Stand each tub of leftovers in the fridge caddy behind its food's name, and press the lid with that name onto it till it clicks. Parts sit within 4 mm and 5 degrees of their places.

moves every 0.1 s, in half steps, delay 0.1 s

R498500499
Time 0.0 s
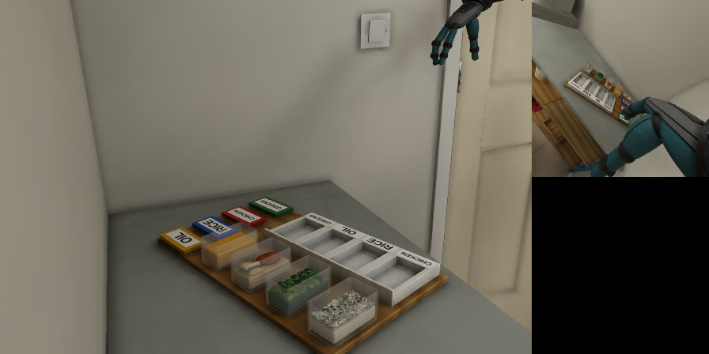C520 R605530508500600500409500458080t513490603i518589604m503590605e683493469

R494500494500502500500t500505501i500495501m500495500
R488500485498504499500
R473500461496512499500t500504501i500494501m500495500
R457500435494522498500t500505500i500496500m500495500
R440500410492530497500t500505501i500498500m500499500
R431500398491534497500t500514501i500492501m500496500
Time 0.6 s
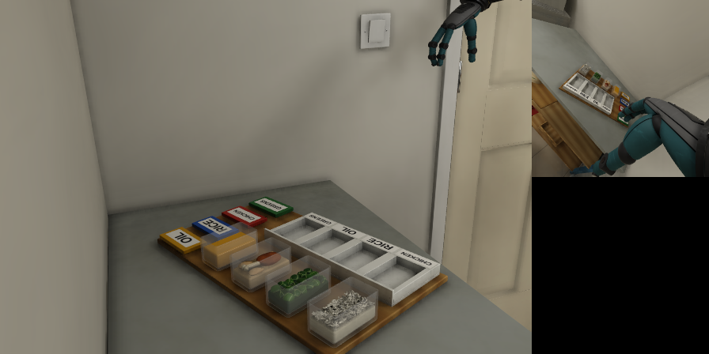C520 R601530503500600498407500464074t513496605i518582606m503583605e683492465

R428500393491534497500t500503500i500498500m500499500
R427500391490536499500t500508500i500494500m500496500
R427500391490536499500t500494499i500504499m500499500
R427500391490536499500
R427500391492536499500m500501500
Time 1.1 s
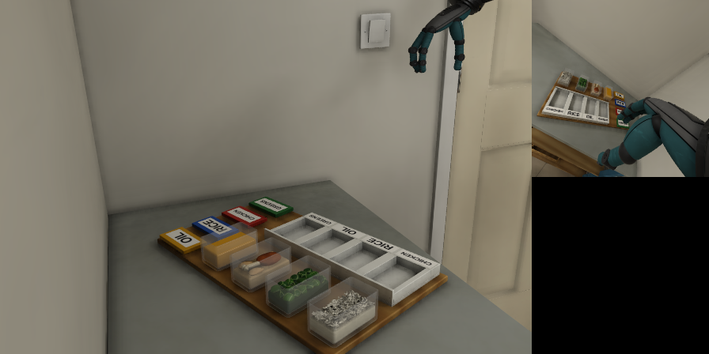C520 R585530479501600491400500490061t513505605i518576606m503580605e682490458

R427500391492536499500
R427500391491536501500
R429500391491536501500
R429508391490536503500
R429518391490538505500
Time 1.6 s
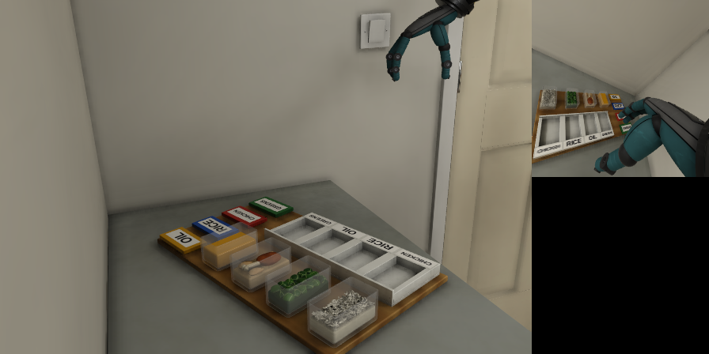C520 R569530455499599485402502518069t513499604i518581605m503580605e674488452

R429546391489538507500
R429576391491536508500
R429602391491536508500
R430616390491536508500
R430622390491536508500
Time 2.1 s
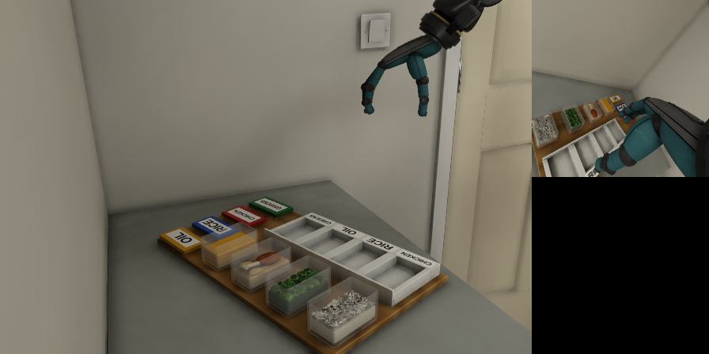C520 R553541430490598480411500545069t513498604i518581605m503580605e659488445

R430624390491536508500
R431624392490536509500
R432624395490536509500
R444624411491530508500
R458620437494522506500
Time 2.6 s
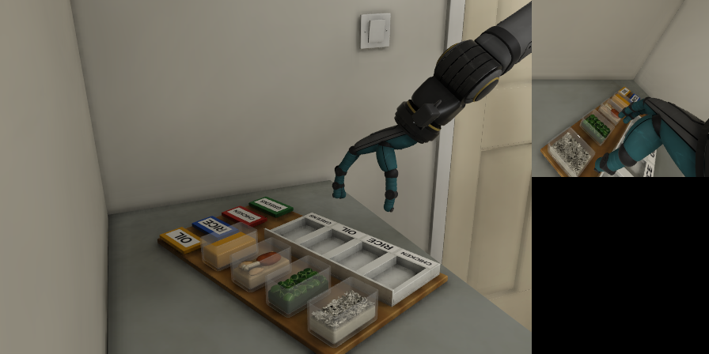C520 R537569406479595478426500568069t513498604i518581605m503580605e635498431

R474602464496514505500
R488574485
R495542496
R499518504
hold
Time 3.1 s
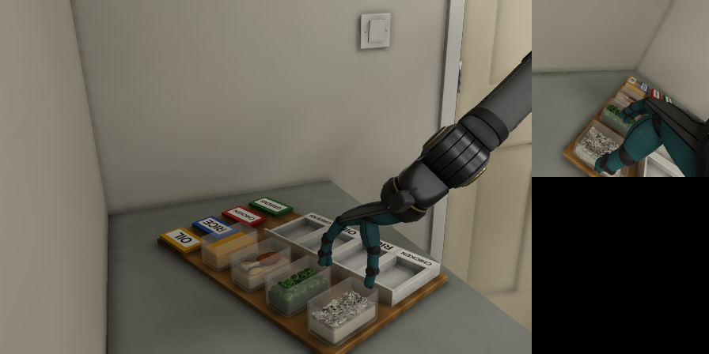C520 R531589396474594478434500575069t513498604i518581605m503580605e625510420

hold
hold
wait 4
R497504503
R495512503
R495528503
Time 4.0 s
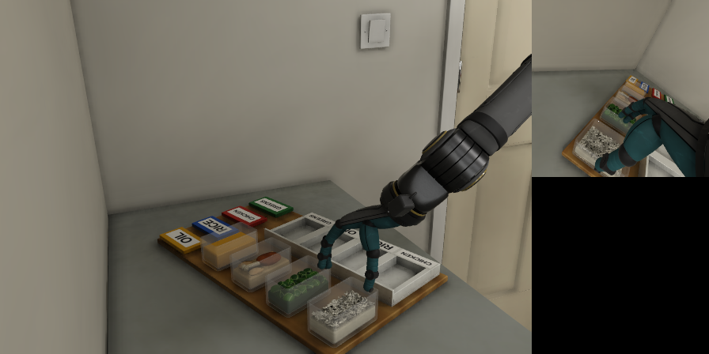C520 R531590397474594477434500575069t513498604i518581605m503580605e625510420

R497542501t500503500i500496500m500497500
R498548499t500509500i500491500m500492500
R500546500t500503500i500498500m500499500
R500532500t500514500i500491501m500495500
R499516502t500503500i500495500m500496500
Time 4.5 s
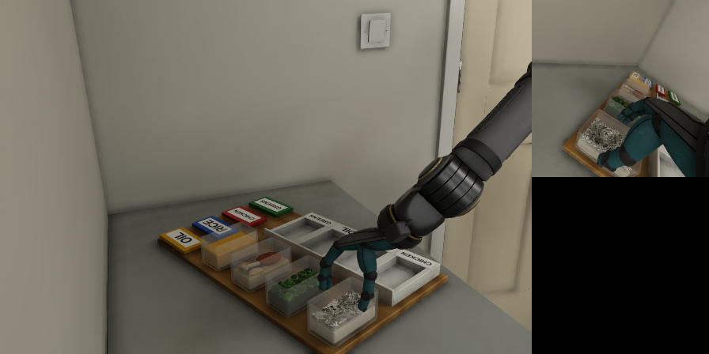C520 R530599397474594477434500575059t513504605i518575605m504576605e622515418

R499506502t500504500i500496500m500495500
Rt500501500i500501500m500499500
Rt501515499i500493500m500497500
Rt501527496i499484499m500492499
Rt502533492i499479497m500489498
R499498502t501528494i499482498m500490498
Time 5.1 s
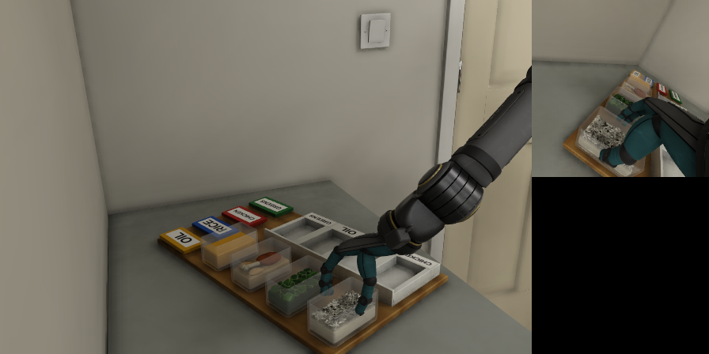C520 R530601397474594477434500575050t513510605i518572606m504573605e622516417

R499490502t501526495
R499476502t501523496i500485499m500491499
R501446504t501519497i500487499m500493499
R502420513498500499500t501515498i500490499m500494499
R511418544497500497500t501512499i500492500m500495500
R520434579496500494500t501511499i500493500
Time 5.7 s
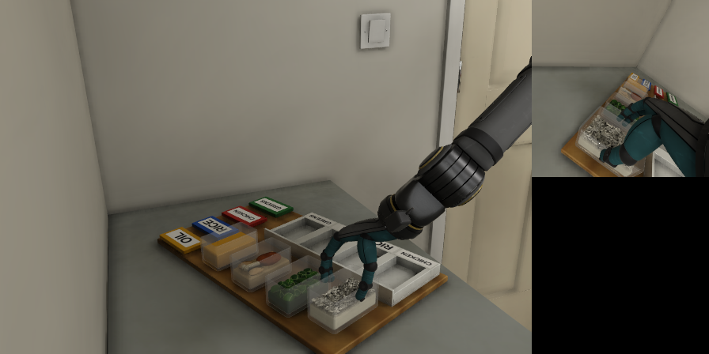C520 R530593398474594477434500575051t513509605i518572605m503573605e624512419

R530462616494500494500m500496500
R535482641492500493500t501514498i500491499m500495499
R539496653492500493500t501516498i500489499m500494499
R538504648492500491500t501518498m500493499
R532518618494500494500t501517498
